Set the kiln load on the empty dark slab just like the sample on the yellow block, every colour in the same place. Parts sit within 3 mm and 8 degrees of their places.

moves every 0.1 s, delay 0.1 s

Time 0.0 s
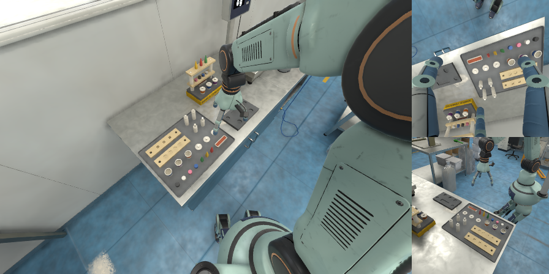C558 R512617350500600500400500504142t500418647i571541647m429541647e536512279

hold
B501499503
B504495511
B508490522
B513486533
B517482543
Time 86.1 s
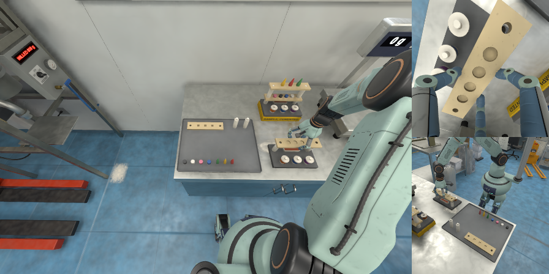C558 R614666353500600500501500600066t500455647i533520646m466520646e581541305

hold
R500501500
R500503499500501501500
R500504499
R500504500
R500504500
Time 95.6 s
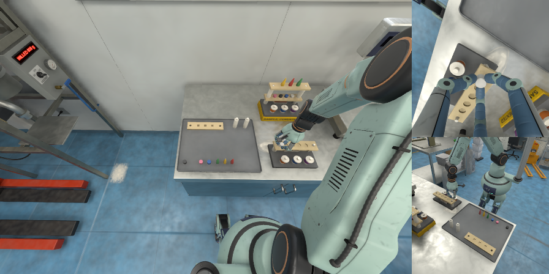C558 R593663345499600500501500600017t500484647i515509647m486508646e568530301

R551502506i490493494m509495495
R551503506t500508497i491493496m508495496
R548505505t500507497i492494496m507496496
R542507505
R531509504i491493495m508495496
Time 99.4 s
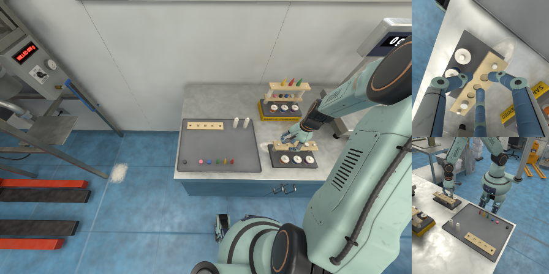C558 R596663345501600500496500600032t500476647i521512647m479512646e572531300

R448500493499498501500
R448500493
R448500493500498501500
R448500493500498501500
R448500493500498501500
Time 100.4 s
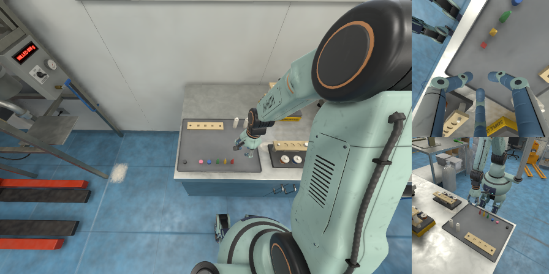C558 R538663337501600500489500599032t500476647i521512647m479512646e543524298

R448503493500498501500
R449506493500498501500
R449511493500498501500
R451516493500498501500
R457523494
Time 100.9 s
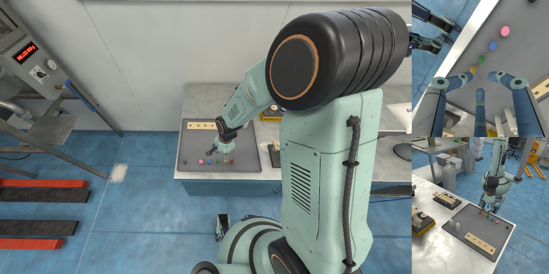C558 R510666333501600501485499599032t500476647i521512647m479512646e528526298

R466530495500499501500
R478530496
R490523498
R497515499
hold
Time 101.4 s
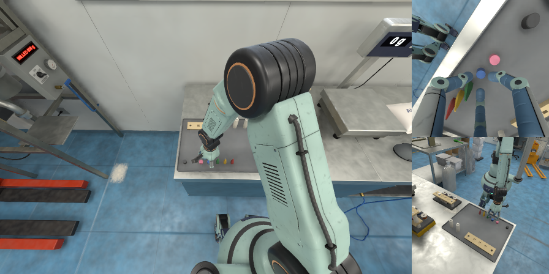C558 R496680331500600500484500599032t500476647i521512647m479512646e515537304

hold
hold
hold
hold
R500506501
R500511501
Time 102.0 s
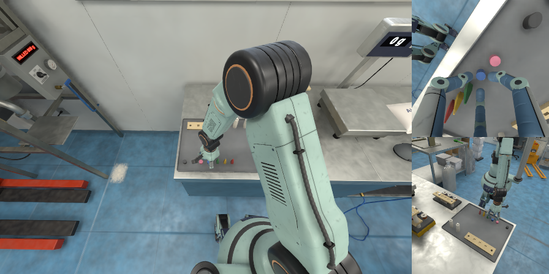C558 R496681331500600501484499599032t500476647i521512647m479512646e515538305

R500513500
R500512499t500506500i495497500m504498500
R500508500
R500504500t500506500i495497500m504498500
Rt500506500i495497500m504498500
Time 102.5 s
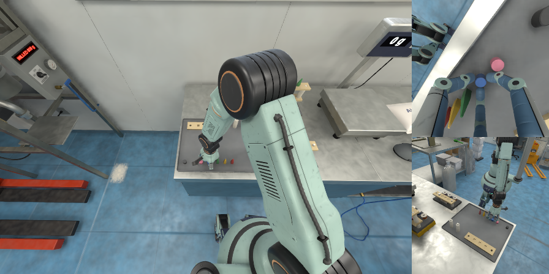C558 R496687331500600501484499599024t500481647i517510647m482510647e513543308

R500500500t500506500i495497500m504498500
Rt500501500i497498500m504497500
Rt500503498i496497497m503498498
R500499500t500507496i491495495m507496496
R500490500t500511495i488493493m511494494
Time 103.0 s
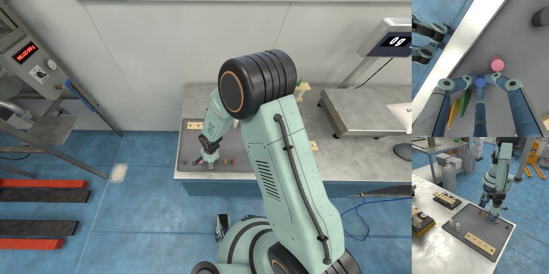C558 R496687331500600501484499599018t500483647i515509647m484509647e513543309

R502479500t500510496m511494494
R509467501t500509496
R517459503
R529460505
R540467507
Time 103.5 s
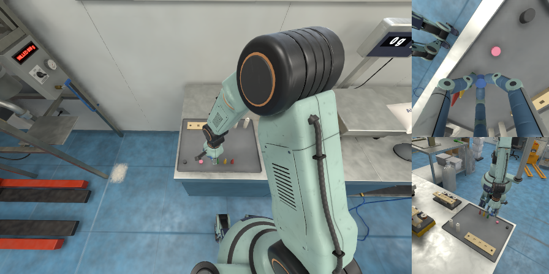C558 R502671332499600501484499599017t500485647i514509647m485509646e519532302

R547477508
R552484509
R553491508
R554495508
R554498509
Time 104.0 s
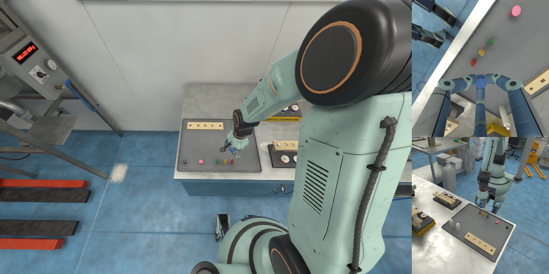C558 R529661336499600501484499599017t500485647i514509647m485509646e536522296

R554499509
R554500509
R555501508
R555501508
R555501509
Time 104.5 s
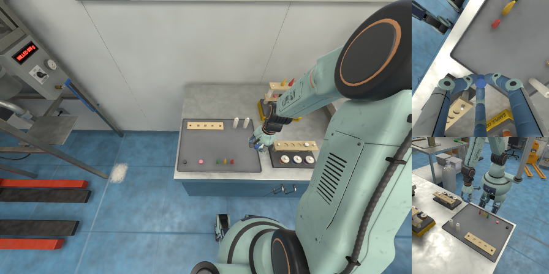C558 R556660340499600501484499599017t500485647i514509647m485509646e551523297

R554500509
R555501508
R555501508
R554502509t500507496i490493494m510495495
R554503508t500508496i489493494m511494495
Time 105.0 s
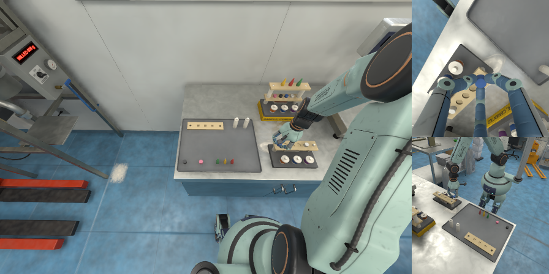C558 R589660345499600500484499599017t500485647i514509647m485509646e566528299

R553505508
R550508508
R544511507
R531513504
R516513502
